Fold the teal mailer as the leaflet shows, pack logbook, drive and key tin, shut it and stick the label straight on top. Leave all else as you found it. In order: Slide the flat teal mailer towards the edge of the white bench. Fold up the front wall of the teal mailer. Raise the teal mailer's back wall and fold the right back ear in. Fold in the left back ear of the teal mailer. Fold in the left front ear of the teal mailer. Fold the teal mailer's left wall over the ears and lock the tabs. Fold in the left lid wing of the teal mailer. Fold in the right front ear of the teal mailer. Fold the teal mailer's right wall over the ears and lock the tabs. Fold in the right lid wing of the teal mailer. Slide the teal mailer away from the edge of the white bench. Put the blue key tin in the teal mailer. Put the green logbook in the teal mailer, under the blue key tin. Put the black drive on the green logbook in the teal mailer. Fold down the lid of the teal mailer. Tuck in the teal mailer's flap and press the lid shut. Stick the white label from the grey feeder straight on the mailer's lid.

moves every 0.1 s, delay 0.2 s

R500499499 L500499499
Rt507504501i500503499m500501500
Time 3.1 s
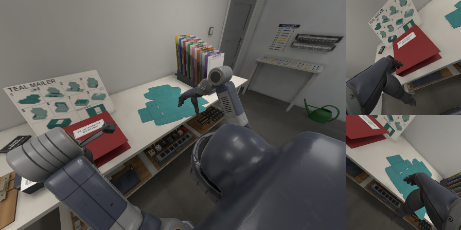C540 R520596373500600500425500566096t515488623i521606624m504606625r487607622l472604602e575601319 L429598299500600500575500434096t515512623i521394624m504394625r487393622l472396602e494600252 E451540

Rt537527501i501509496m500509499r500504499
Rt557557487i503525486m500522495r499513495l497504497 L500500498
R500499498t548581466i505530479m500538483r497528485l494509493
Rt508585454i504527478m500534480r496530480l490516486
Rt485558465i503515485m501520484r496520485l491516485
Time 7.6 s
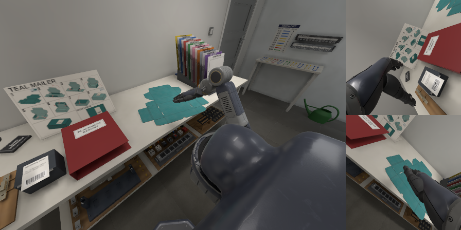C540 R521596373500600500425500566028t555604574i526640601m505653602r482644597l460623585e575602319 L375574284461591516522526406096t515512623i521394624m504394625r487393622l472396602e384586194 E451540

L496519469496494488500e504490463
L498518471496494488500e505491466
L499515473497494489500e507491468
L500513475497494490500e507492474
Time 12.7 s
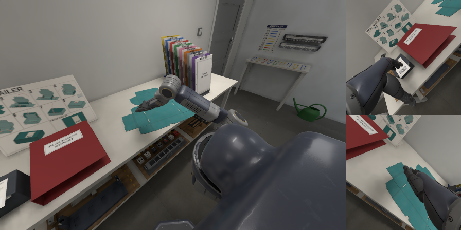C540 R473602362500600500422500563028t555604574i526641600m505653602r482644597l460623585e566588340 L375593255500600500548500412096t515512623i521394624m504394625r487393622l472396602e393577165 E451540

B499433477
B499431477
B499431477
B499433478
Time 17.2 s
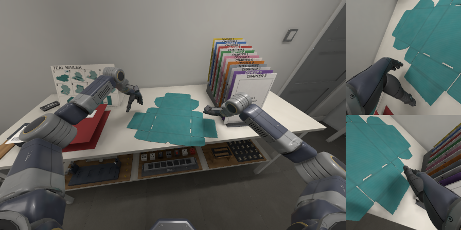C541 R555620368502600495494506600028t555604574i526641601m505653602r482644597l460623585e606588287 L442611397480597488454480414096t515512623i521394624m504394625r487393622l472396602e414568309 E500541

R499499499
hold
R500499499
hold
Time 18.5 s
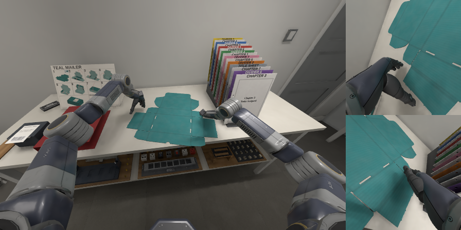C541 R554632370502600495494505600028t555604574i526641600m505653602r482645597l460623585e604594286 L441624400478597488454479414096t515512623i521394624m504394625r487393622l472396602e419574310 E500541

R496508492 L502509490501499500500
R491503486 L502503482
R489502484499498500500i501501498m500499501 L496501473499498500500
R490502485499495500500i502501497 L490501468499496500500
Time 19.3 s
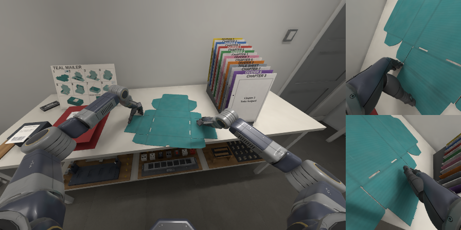C541 R549637363502600496487504599030t555604574i526643598m504654601r482645597l460623585e605598282 L438629385479597488459480411096t515512623i521394624m504392625r487393622l472396602e400580299 E500541

R491501486499494500500m501498503 L487501466499495500500m500503501
R490501486498494499500i502500496 L488501466498495500500
R490501486498494499500i500500501 L488501467498495501500m500503500
R489501487499494500500i499501500r500499501e501498499 L488501467498495501500e484502478
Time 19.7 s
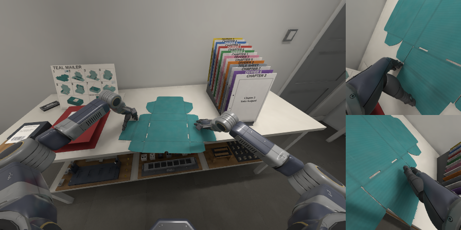C541 R545637358502600497480504598030t555604574i528643595m504655600r482645597l460623585e606599281 L433629372480597487467481408096t515512623i521394624m504393625r487393622l472396602e390583288 E500541

R489501487499495500500i499500502r500501500 L488501467498495500500i500501500e485501477
R490500486499495500500i499499502m503496504 L489501467499495500500e486503476
R490500486499494500500m503496505r500500501 L489501467499495500500e487504475
R491501488498494500500m503495505 L489501469499495500500
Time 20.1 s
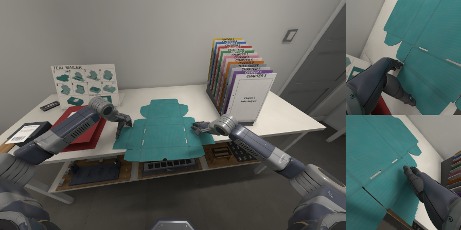C541 R541637353503600497472504596031t555604574i527644595m503655600r482646597l460623585e607599280 L428629358481597485474480406096t515512623i521394624m504395625r487393622l472396602e383584277 E500541

R494501492r500500499 L493501481m501501501
R498498496m503495505r500501498 L498498493t500497501i500503502m500503501r500503500l500502501
R501484500499498500500 L503484502498502500500t500496501i500505502m500503500
R503471500500496500500m502496505r500501498 L510470507499506499500t500492502i500507502m500503500
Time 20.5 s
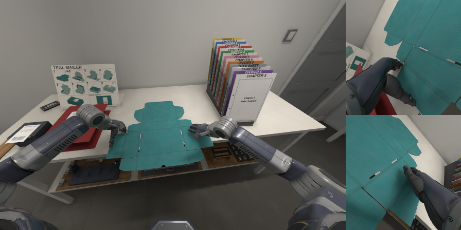C541 R538637349503600497467504594030t555604574i527643597m504654601r482644598l460623585e607599280 L425629348482597485479481404096t515512623i521394624m504394625r487393622l472396602e380585270 E500541

R507475493501491501500m500501500 L528474510500513497500t499500500i501500500m500500499
R509487485502487502500m498503497 L544488510501520496500t500502500i500496499m500499500e513495526
R510494482502486503500m498503497 L552495510501523495500e516500527
R509497481502486503500 L553497511501524495500e519503528
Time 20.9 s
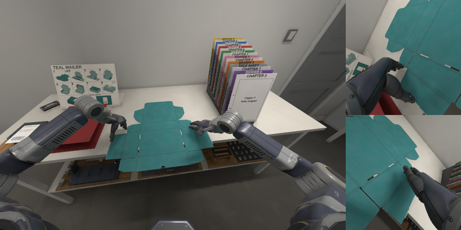C541 R540628347503600498457503590028t555604574i527643597m506651605r483642601l460623585e611596276 L433620351483598486465481408094t515508624i521401626m504397625r488396622l472398603e384581278 E500541

R509497481502486503500 L552497511501524494500e521504528
R509496481502486502500m500500499 L551496511501523494500e524504528
R508496481502485502500m500501499 L551496511502523494500e527503528
R508496481502485503500m500500499 L552497510502524494500e529503527
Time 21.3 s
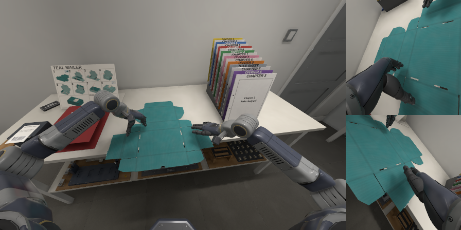C541 R543626339499600501439498579030t555604574i527643597m504653602r483642601l460623585e615598265 L456619357487599493433486427096t515509624i521397625m504396625r488396622l472398603e393582291 E500541

R509496481502486503500 L551497510502524494500e532502527
R509496482502486502500 L551497511501523494500e537501527
R509496482502485502500 L551497512501523494500e541500526
R508496483502486502500 L547498510501522495500
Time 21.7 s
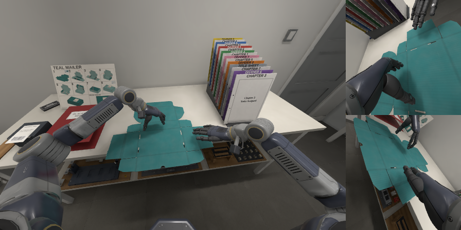C541 R547625331494600504423493564029t555604574i527643597m504653602r483642601l460623585e617600256 L479617362494600498410494456096t515509624i521397625m504396625r488396622l472398603e407583303 E500541

R505498489501492502500 L528498505502514497500
L509498501
hold
R499499499500500499500
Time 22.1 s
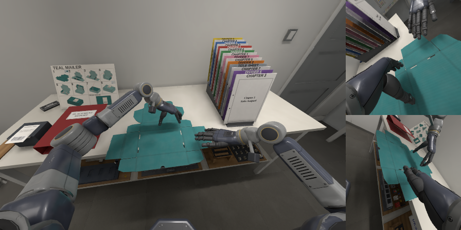C541 R549624326490599506414489550029t555604574i527643597m504653602r483642601l460623585e616601251 L496617366499600500402499481096t515509624i521397625m504396625r488396622l472398603e418582309 E500541

hold
hold
R499500499
Re502497501
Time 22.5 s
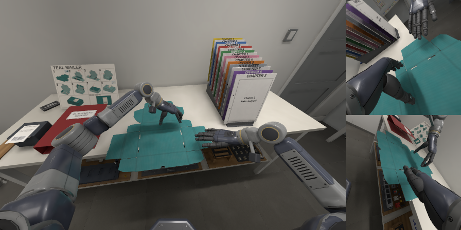C541 R550624326491599506414489550029t555604574i527643597m504653602r483642601l460623585e617601251 L496617366500600500402500480096t515509624i521397625m504396625r488396622l472398603e418582309 E500541

R499500498
hold
hold
hold
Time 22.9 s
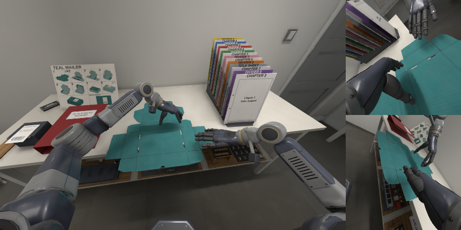C541 R550624326491599505414489550029t555604574i527643597m504653602r483642601l460623585e617600251 L496617366500600500402500480096t515509624i521397625m504396625r488396622l472398603e418582309 E500541

B497500505
B488499520
B477497537
B471496546
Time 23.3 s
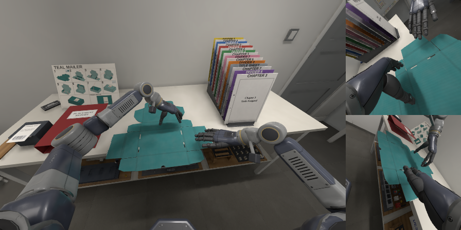C541 R549624325491599505414489550029t555604574i527643597m504653602r483642601l460623585e617600249 L496617365499600500402499480096t515509624i521397625m504396625r488396622l472398603e418582307 E500541

B473497542
B482498528
hold
L501503504499500500500
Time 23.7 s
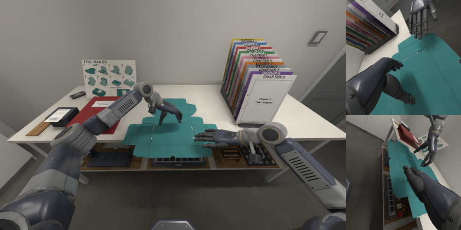C541 R550623326491599506414489550029t555604574i527643597m504653602r483642601l460623585e618600253 L496616367500600501402500480096t515509624i521397625m504396625r488396622l472398603e419583311 E500541

hold
hold
hold
R499498497
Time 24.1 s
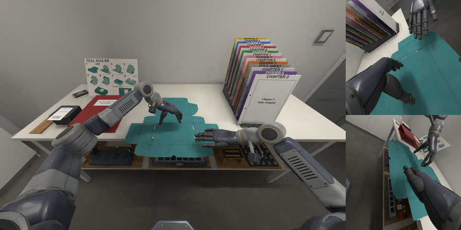C541 R549624326491599505414490550029t555604574i527643597m504653602r483642601l460623585e617600250 L496617366500600500402500480096t515509624i521397625m504396625r488396622l472398603e418582308 E500541

hold
hold
hold
hold
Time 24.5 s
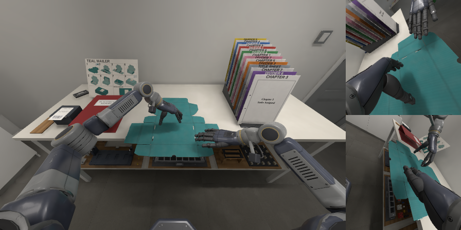C541 R549624326491599505414489550029t555604574i527643597m504653602r483642601l460623585e617600251 L496617366500600500402500480096t515509624i521397625m504396625r488396622l472398603e418582309 E500541

Re502496501
Re507486500
Re511477500
Re511474501
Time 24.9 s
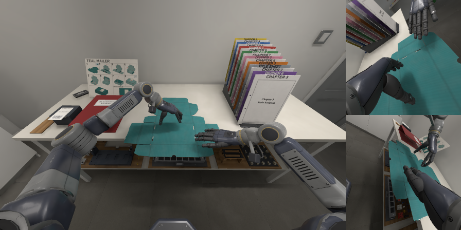C541 R549624326491599506414489550029t555604574i527643597m504653602r483642601l460623585e619597251 L496616366500600500402500480096t515509624i521397625m504396625r488396622l472398603e418583309 E500541

Re508479501
hold
hold
R490504482501496501500 L500507499
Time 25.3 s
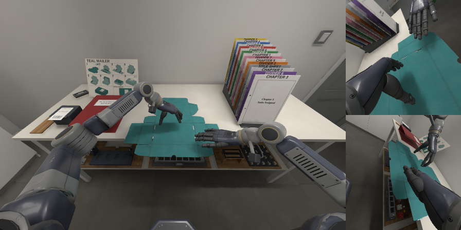C541 R549624326491599506414489550029t555604574i527643597m504653602r483642601l460623585e622589251 L496617366500600500402500480096t515509624i521397625m504396625r488396622l472398603e418582309 E500541

R481508465501491502500 L500514500
R476511459501491503500e497512479 L500517499
R473514461501493502500 L500516499
R469519463501496502500 L500517499
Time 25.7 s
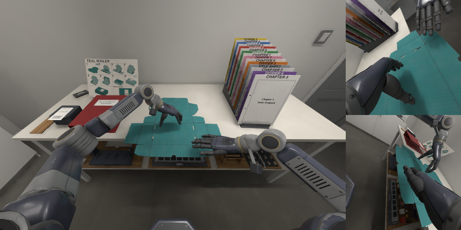C541 R543627314488599506410486542029t555604574i527643597m504653602r483642601l460623585e621593244 L496622366500600500402500480096t515509624i521397625m504396625r488396622l472398603e419585308 E500541

R466524466501499503500 L500517500
R469533473501503504500 L499517499
R475540481502506505500e485522475 L499516499
R481539493503510505500e489514481 L499514499
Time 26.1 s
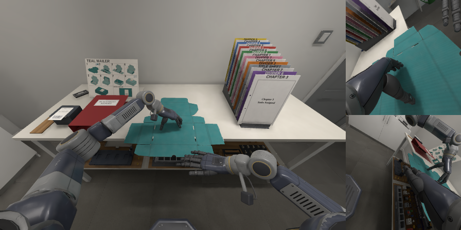C541 R529638300484598507410482540029t555604574i527643597m504653602r483643601l460623585e617602235 L496629366500600500402500480096t515509624i521397625m504396625r488396622l472398603e419589307 E500541

R485532505502513504500e491512495 L499513499
R488518516501514502500e489517506
R490502523500513501500e487521512 L499512499
R494484517500508500500e492513512
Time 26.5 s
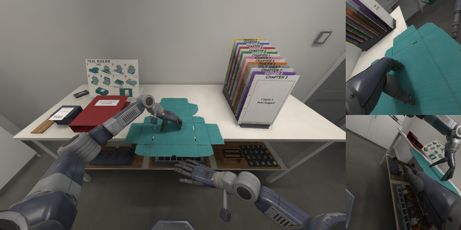C541 R522652303480597514420476555029t555604574i527643597m504653602r483643601l460623585e612609232 L496631367502600502402502480096t515510624i521397625m504397624r488396622l472398603e419591307 E500541

R498469507500503499500l500499501 Lm499499502
R501460509498501496500 Lm499498502
R502458515495500493500
R503463520493499490500l498502498e499491568 L498512499
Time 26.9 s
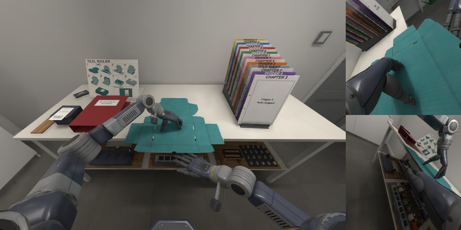C541 R521641308483598513424479562029t555604574i527643597m504653602r483643601l461620588e610613240 L497631367502600502402502480096t515510623i521397625m504398625r488396622l472398603e419591307 E500541

R502467525491499487500e498479580 Lt500498500
R501473530489500485500l498504496e490471582 Lm499498502
R500480535488500484500l497505495 Lm500498502
R499491535490500485500r500502497
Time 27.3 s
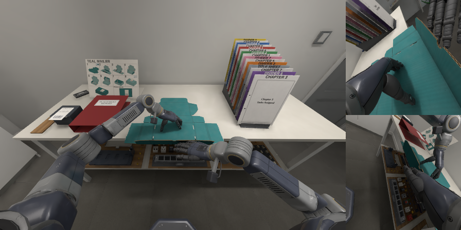C541 R522628317501600498422502563029t555604574i527643597m504653602r483643601l462618590e607605272 L496631367502600502402503480096t515510623i521397625m504397625r488396622l472398603e419591307 E500541

R498503530492500489500l496505494 L499512498498501503500
R499508520494500493500r496504495l499502497 Lt500498500m500498501
R501505510497500496500r495505494l501500500
Rr492505494 Lt502496501
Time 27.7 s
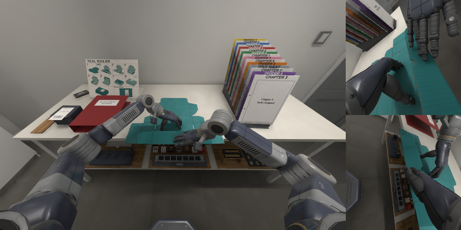C541 R522626329517598487424521561029t555604574i527643597m504653602r489641602l459624584e601596290 L496631368502600502402503480096t513509623i521397625m503396625r488396622l472398603e419592307 E500541

Rm500499501r492505493 Lt503496501m502499501
Rm500500501r491505492 Lt504496501
Rr489505492 Lm503499501
Rr489506491 Lt505496501m503500501
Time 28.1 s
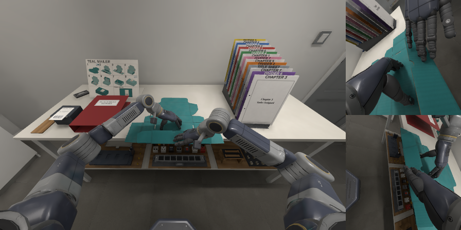C541 R523626329517598488423521561029t555604574i527643597m505653602r490641602l460623585e601596290 L496631368502600502402503480096t513509623i521397625m502396625r488396622l472398603e419592308 E500541

Rr488506490 Lm503500501
Rr487507488 Lt505496501
Rr486508487 Lt505496501m503501501
Rm500500499r484507487 Lt506497501
Rr484506488 Lm503501501
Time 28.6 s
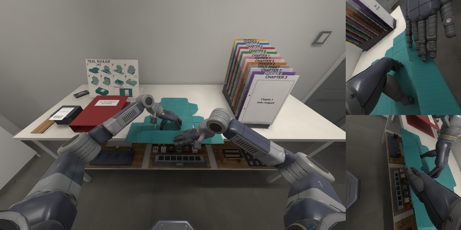C541 R522626329517598488423520561029t555604574i527643597m505653602r489643599l460623585e601596290 L496631368502600502402502480096t513509623i521397625m503395625r488396622l472398603e419591308 E500541

R501504504r485506489 Lm503502501
R502501492501502503500m499500500r485504492 L500512497
R503497475507502510500m499499501r484503495 Lt506495501i500501500m503503501r500501500l500501501
R505499462510501513500m500500501e520528446 L500511496t506499500i500498499m503498501r500497500l500498499
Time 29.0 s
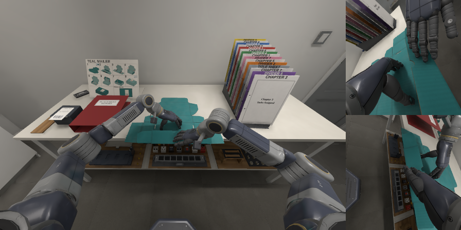C541 R522627328516598488423520560029t555604574i527643597m505653601r483648589l460623585e602598287 L496631368502600502402502480096t514509623i521397625m504396625r488396622l472398603e420591308 E500541

R506505458510500513500r495500501e516532432 L500510495m502498502
R513495470508499511500e513521437 L500504495
R523476487506497509500r506499505 L500496496t503499501i500499500m501498502
R528471505504496506500r508496509 L501492497498495502500t498501501
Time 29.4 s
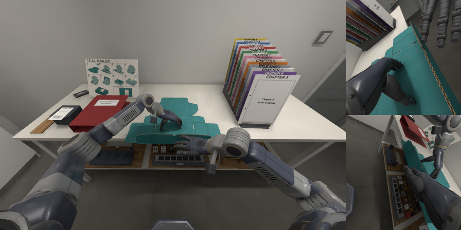C541 R525626312495600505421493561029t555604574i527643597m505653602r469650586l460623585e609610260 L496631367502600501402502480096t519509623i521395624m505394626r487393622l472396603e419591307 E500541

R526474517503496505500r509496509 L502490496499487501500t496503500e492493499
R522478527502497504500r508496506 L501493495500481500500t496503500m498501499e487494496
R519481533502497504500r505497504 L501496494500476500500
R517483536502497504500 L502499494500474500500
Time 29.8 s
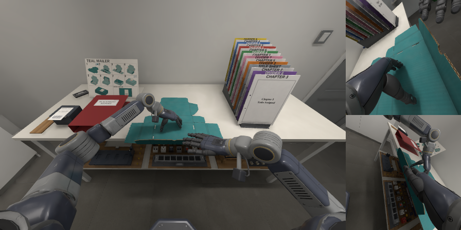C541 R534615317486599510419483557029t555604574i527643597m505653602r478647595l460623585e613606254 L496628365500600500405500468096t517511623i521394624m506393627r487393622l472396603e415589306 E500541

R517484537503498504500r501500500 L502500494500473500500
R517484537503498504500 L503500493500473500500
R517483537503498504500e501487521 L502499494500473500500
R517483537503498504500 L502499494500473500500
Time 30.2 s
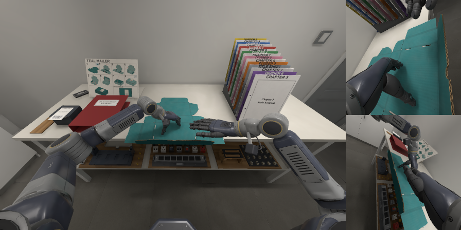C541 R542608333480597512418476553029t555604574i527643597m505653602r482645597l460623585e614602262 L497628363500600500425500434096t516512623i521394624m504394626r487393622l472396603e413589304 E500541

R517484537503498504500 L502499494500473500500e508497505
R517484536503498504500 L503500493500473500500e512497507
R517484536503498503500 L503499494500473499500e516499508
R517484537503498503500 L502499494500473499500e519500508
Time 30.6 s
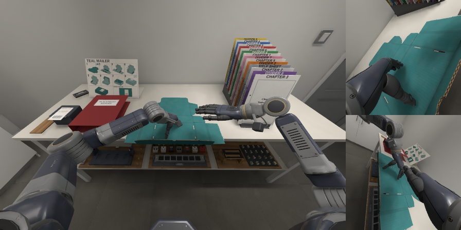C541 R550600350473595515418469549029t555604574i527643597m505653602r482645597l460623585e613596271 L498628361500600500458500409096t515512623i521394624m504394626r487393622l472396603e416588306 E500541

R517483536503498504500 L501499494500474500500e521500508
R511488525502499503500 L501500495500482500500e517500506
R504495509 L501500498500492500500
hold
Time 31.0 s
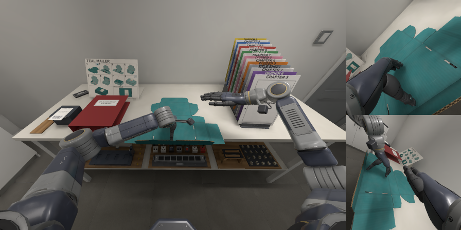C541 R557593366467593518419463545029t555604574i527643597m505653602r482645597l460623585e610590281 L499628358500600501495501400096t515512623i521394624m504394626r487393622l472396603e423588309 E500541

hold
R499500499
L499500499
hold
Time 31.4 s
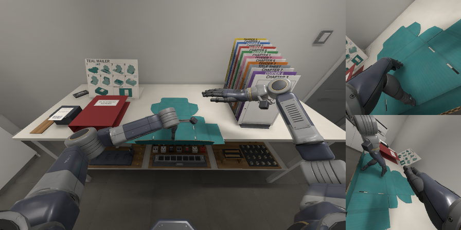C541 R557593367467593518419462545029t555604574i527643597m505653602r482645597l460623585e610590282 L500628358500600501499501400096t515512623i521394624m504394626r487393622l472396603e424588309 E500541

R498500499
hold
hold
hold
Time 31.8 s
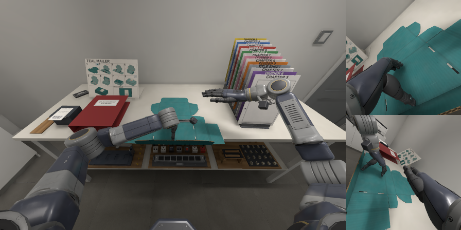C541 R557593367467593518419462545029t555604574i527643597m505653602r482645597l460623585e610590282 L500628358500600501499501400096t515512623i521394624m504394626r487393622l472396603e424588309 E500541

Rt501500501
Rt515488507i499494507m500496503r500499501
Rt523461524i497482517m499486511r501492508l501498503
Rt508432541i496473522m499471519r503484514l504495507
Rt469414542i496474517m500467515r504477517l508488512
Rt441422525m500473510r504474515l509487512
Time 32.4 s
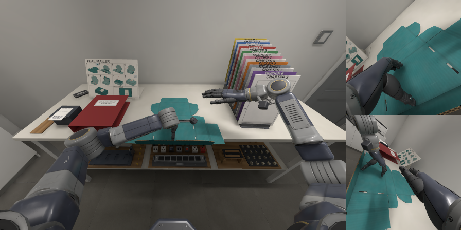C541 R557593367467593518419462545042t575580590i524631610m504643611r483640603l461622587e610590282 L500628358500600501499501400096t515512623i521394624m504394626r487393622l472396603e424588309 E500541

Rt450453507i499490504m500483504r502481509
Rt474477497m500491502r501488505l503496503
Rt490492498l502496503
R499501501501501500500t496506500i500496500m500493500r500491501l502493505 L500501500
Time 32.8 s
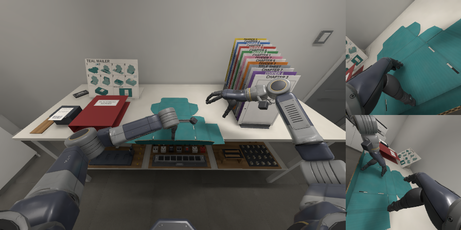C541 R557593367467593518419462545096t521493625i521604625m504609625r487611620l470608599e610590282 L500628358500600501499501400096t515512623i521394624m504394626r487393622l472396603e424588309 E500541

R498506508504502502500t498516501i500490500m500488500r500487500l502489506 L501504501
R497511514506504503500t500514501m500488500r500489500 L501508501
R496513517507505503500i500494498m500488500r500489500l501494503 L501508501499501500500
R496513517508504503500i500492499m500488500r500488500l500494503 L500506501
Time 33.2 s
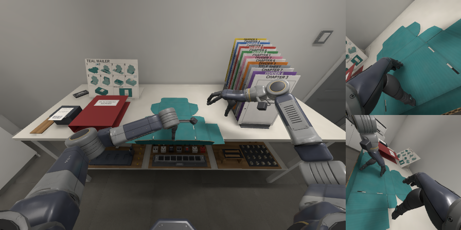C541 R557595370466591522421459545082t515499625i521593627m504598625r488598622l472599605e608593281 L500629359500600501499501400096t515512623i521394624m504394626r487393622l472396603e424589309 E500541

R497513516508504503500t500502498i500489500m500488500r500488500l500493503 L500504500
R497514516507505503500t500508499i500488500m500488500r500488500l500490502 L500505499500500500500
R497514517507505503500t500511500i500495500m500495500r500495500l500487501 L499506499m500498500
R497514517507505503500t500505500m500499500r500496500 L499507499m501498500
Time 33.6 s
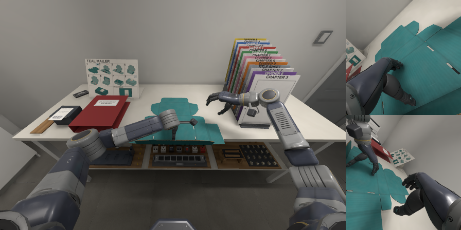C541 R556601378463586534426451545062t515506625i521582625m504582625r488583622l472590609e604600282 L501631360500600501498501400096t515512623i521394624m504395625r487393622l472396603e425590309 E500541

R497514517507505503500t500509499i500494499m500497499r500498500e491513500 L499508499
R496515515508504503500t500503500i500497500m500497500e490513500 L499509499499500500500
R496517512507501503500t500505500i500497500m500498500e488514500 L499508498502500500500
R496520508506499503500t501516497i500492499m500495499e487514501 L499506497506500500500m501497501
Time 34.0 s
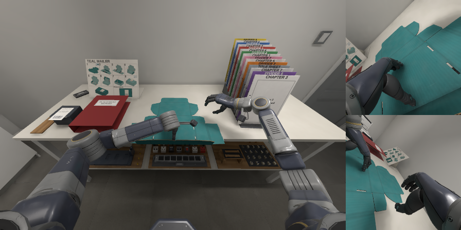C541 R555607387462580546432442545045t515517624i521576625m504577625r488578622l472579609e600606282 L501631360500600503498503400096t515513623i521394624m503395625r487393622l472396603e425590309 E500541

R495522505506497503500t499500500i500501500m500500501 L499505496509500500500
R495522503506496502500t499495501m500501501 L499505495512500500500
R495522503506496502500 L498505495514500500500t500497501e493506495
R495520503506497502500 L498505496512500500500
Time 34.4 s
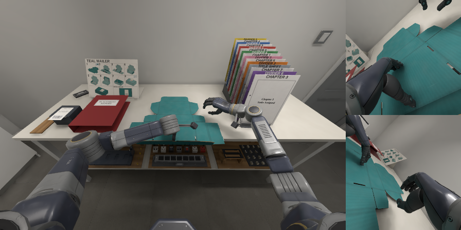C541 R553616390458574552433435537036t515523624i521573625m504575625r488577622l472579609e594612282 L501630360500599513498513401096t515514622i521394624m504393626r487393622l472396603e423591308 E500541

R497511502 L499507497507500500500t500497501
R499503501 Lt500496501m500501500
Lt501496501
hold
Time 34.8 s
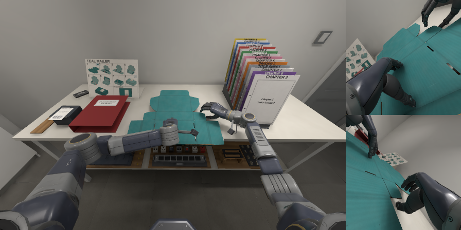C541 R551623391454569556434432530043t515518625i521576625m504576626r488577622l472579609e591614282 L501629359501597526499526403096t514514622i521394624m504392625r487393622l472396603e422592308 E500541

Lm501502500
Lt501495501m501503500
R500499500
Lt502494502
